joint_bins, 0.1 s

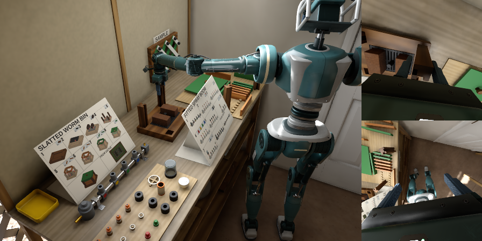R joints 143 25 -112 87 -43 97 -124, 404 -103 1332, 0 0 -100, 0 -100 0, 110. L joints 85 99 -99 60 -82 79 29, 230 743 994, 0 -1 -100, 94 -34 0, 48. Torso joints 485. Base. Camera -1196 510 1835, 80 7 -59, 7 -100 -1

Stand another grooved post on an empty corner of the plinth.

128 128 128 128 128 128 128 255 129 130 137 130 123 137 129 111 128 128 128 128
